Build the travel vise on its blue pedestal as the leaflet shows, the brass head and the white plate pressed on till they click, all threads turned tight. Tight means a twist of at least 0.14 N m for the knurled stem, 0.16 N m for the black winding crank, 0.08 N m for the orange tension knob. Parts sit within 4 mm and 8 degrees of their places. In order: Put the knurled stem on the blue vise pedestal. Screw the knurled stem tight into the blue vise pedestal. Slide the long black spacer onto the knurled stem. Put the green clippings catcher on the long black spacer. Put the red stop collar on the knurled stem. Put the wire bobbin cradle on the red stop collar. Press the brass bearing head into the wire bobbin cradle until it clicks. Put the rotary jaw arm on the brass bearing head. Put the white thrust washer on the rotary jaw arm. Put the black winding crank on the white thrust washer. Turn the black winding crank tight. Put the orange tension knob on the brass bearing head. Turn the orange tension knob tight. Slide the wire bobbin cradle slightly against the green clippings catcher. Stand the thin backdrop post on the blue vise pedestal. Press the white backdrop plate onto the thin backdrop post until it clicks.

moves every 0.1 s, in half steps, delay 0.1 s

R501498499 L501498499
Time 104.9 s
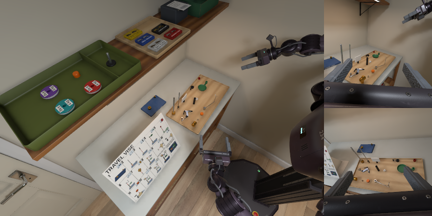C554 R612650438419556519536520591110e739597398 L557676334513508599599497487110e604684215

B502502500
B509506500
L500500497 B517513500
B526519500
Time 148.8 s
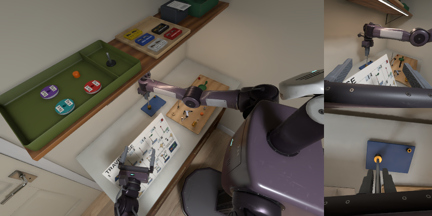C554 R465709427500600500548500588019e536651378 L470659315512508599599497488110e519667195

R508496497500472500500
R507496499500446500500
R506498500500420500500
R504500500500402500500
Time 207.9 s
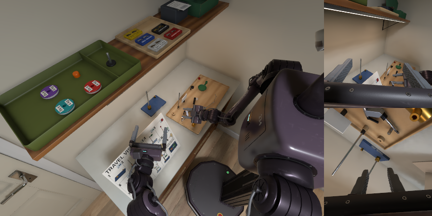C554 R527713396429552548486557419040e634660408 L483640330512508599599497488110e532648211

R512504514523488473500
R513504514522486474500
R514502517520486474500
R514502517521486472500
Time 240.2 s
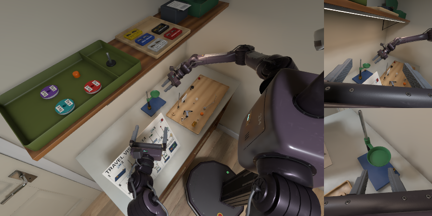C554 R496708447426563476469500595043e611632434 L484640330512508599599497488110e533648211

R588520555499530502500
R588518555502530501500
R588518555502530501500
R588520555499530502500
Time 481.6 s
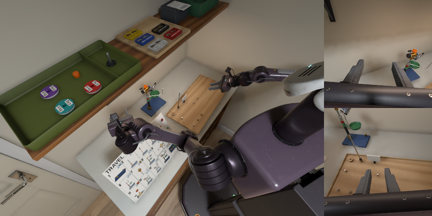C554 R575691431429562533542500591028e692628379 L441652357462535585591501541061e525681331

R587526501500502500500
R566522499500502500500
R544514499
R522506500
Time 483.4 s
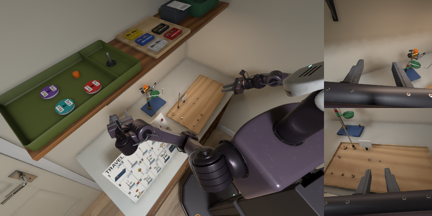C554 R594697432428562533542500591028e701626366 L440652354460535584590501543061e525681330

B503489547
B503486557
B503484564
B504483569
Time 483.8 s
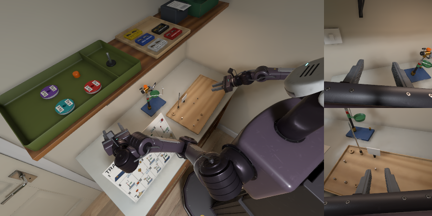C554 R576697434424562521527500596028e693626384 L436652333447535577583501556061e524681323

B505483573
B504483574
B504484572
B504484567
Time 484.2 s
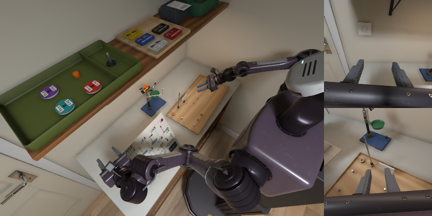C554 R550697432421562503504500600028e676626410 L437652302431535563568501573061e524681312

B504485561
B503488552
B502490542
B501493531
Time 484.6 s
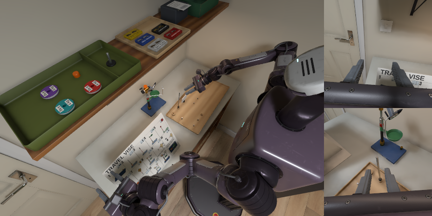C554 R530697427422562489487500599028e656626428 L442652279421535550554501584061e526681303

B501496518
hold
hold
hold
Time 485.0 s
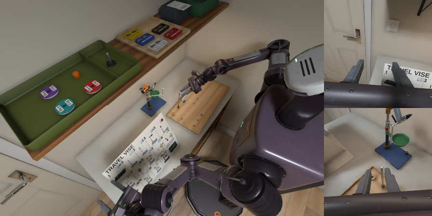C554 R525697424423562486482500598028e649626433 L444652272419535546550501587061e527681300

hold
hold
E488500
E462501
E428503
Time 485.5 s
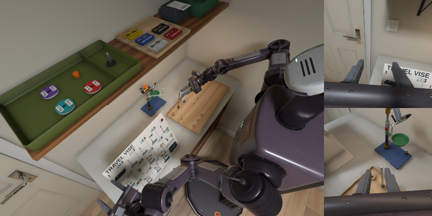C554 R525697425423562486482500598028e650626432 L444652272419535546550501587061e527681301

E399504
E382505
E384504
E404504
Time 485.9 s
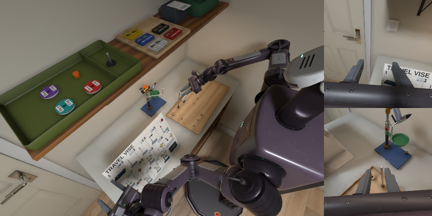C554 R525697424423562486482500598028e650626432 L444652272419535546550501587061e527681301

E438502
hold
hold
hold
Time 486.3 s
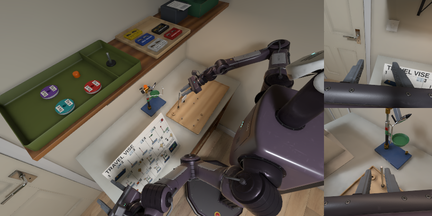C554 R525697425423562486482500598028e650626432 L444652272419535546550501587061e527681301

hold
hold
hold
R500512500
R498526504500502500500
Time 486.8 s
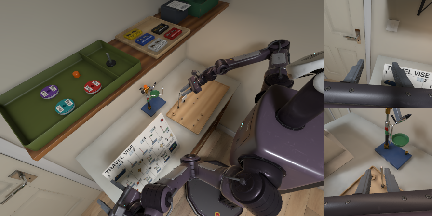C554 R525697425422562486482500598028e650626432 L444652272419535546550501587061e527681301

R495536506500504500500
R490540506502504501500
R487536502
R486526497500502500500
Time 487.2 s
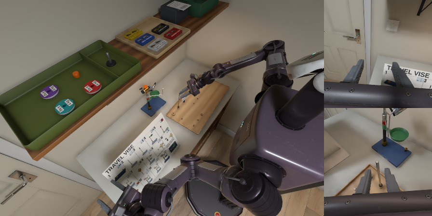C554 R523706426422562488484500599028e646628434 L444652272419535546550501587061e527681301

R485518494
R487516495
R493508496
hold
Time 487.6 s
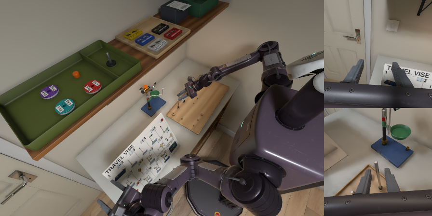C554 R520711426422562488485500599028e641630436 L444652272419535546550501587061e527681301

hold
R502498496502500501472
hold
R501498498500500500500
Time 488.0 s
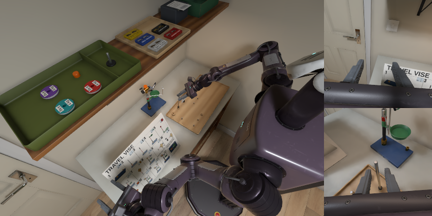C554 R520711426422561488485500599028e640630436 L444652272419535546550501587061e527681301

hold
hold
hold
hold
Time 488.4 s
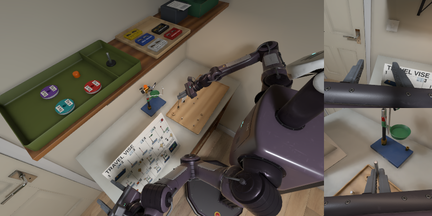C554 R520711426422561488485500599005e640630436 L444652272419535546550501587061e527681301

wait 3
R501480498
R497462501
R483452516500502500500
R464452533502504501500
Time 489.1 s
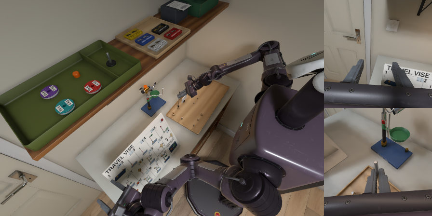C554 R520707426422562488485500599004e642629436 L444652272419535546550501587061e527681301

R444468550500506500500
R428484564500506500500
R421494565500504500500e422508515
R420496562502504501500e415506512
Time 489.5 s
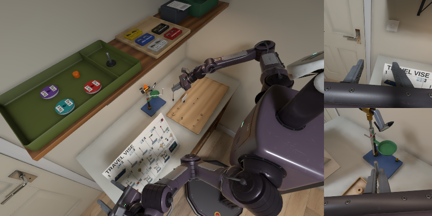C554 R508700437422562491489500599004e633630438 L444652272419535546550501587061e527681301

R419496559502504501500
R420496553502504501500
R417496538502504501500
R418496522500504500500
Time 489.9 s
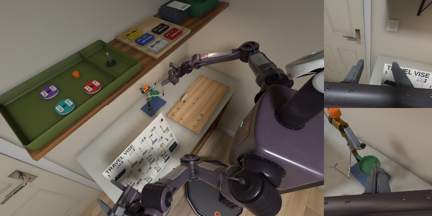C554 R489700451421561493491500600004e614632439 L444652273419535546550501587061e527681301

R434498506
R456498493
R481496492
hold
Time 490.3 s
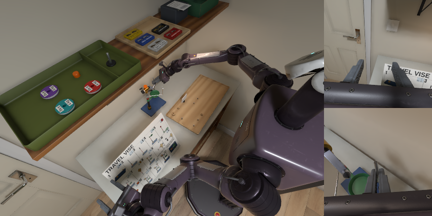C554 R474700454421562494493500600004e599634437 L443652272419535546550501587061e527681301

hold
hold
hold
hold
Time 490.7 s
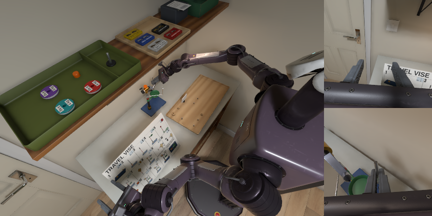C554 R474699454421561494493500600004e599634437 L444652272419535546550501587061e527681300

hold
R502498496
hold
R501498498
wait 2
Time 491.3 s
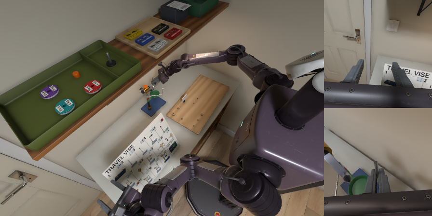C554 R473700454421561494493500600004e598634437 L444652272419535546550501587061e527681300

R504508497502500501500
R505516496
R504518497
R501514498
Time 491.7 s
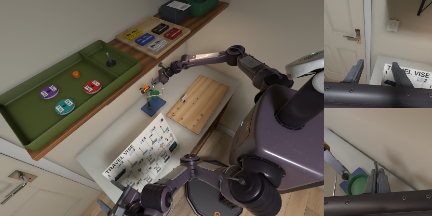C554 R473702453421561494493500600004e598635437 L444652272419535546550501587061e527681300

R502512496
R502514496
hold
R502514496
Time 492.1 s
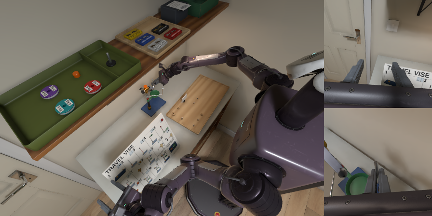C554 R473704454421561495493499600004e598636436 L444652272419535546550501587061e527681301

hold
hold
R502504496
R504494497
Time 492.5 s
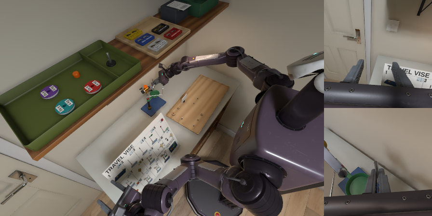C554 R473704454421561495493499600004e598636436 L444652272419535546550501587061e527681301

hold
R502492496
hold
hold
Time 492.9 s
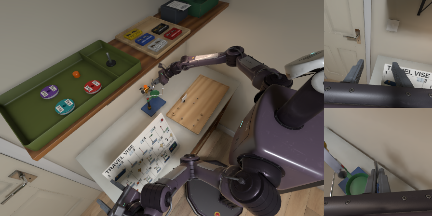C554 R473703454421561494493500600004e598636436 L443652273419535546550501587061e527681300

hold
hold
hold
R503498499
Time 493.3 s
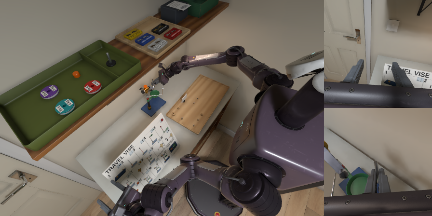C554 R473703454421561494493500600004e598635436 L444652272419535546550501587061e527681300

hold
hold
hold
R502500492
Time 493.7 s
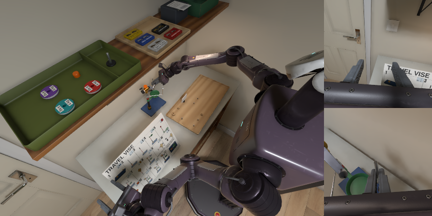C554 R473703454421561494493500600004e598635436 L444652272419535546550501587061e527681300

R503504490
R504508493
R502512496
R502510496498500499500
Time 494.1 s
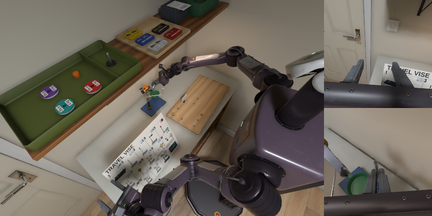C554 R474704453421561495493499600004e598636436 L444652272419535546550501587061e527681300

hold
hold
R503496495
R503498495
R503506495
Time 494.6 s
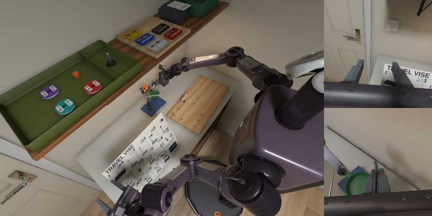C554 R474706453421561495493499600004e598637436 L444652272419535546550501587061e527681300

R503516495
R502512496
hold
hold
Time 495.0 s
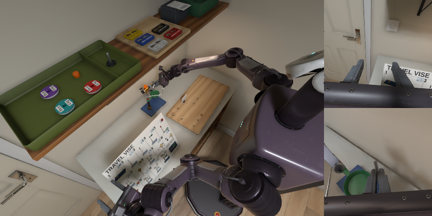C554 R473708453421561495493499600004e597638436 L444652272419535546550501587061e527681300

hold
R505498496498500499525
hold
hold
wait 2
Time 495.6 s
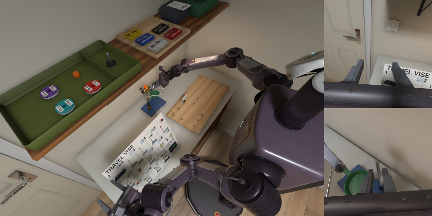C554 R474708452421561494493500600026e598638436 L444652272419535546550501587061e527681300

hold
hold
R501498498
hold
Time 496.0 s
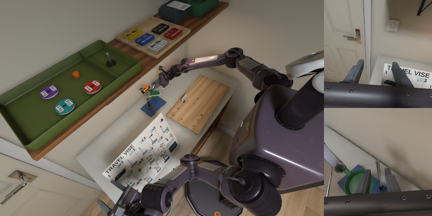C554 R474708453421561494493500600029e597638436 L444652272419535546550501587061e527681300

hold
R516486499
R531472501502500501503
R546460499502502501500
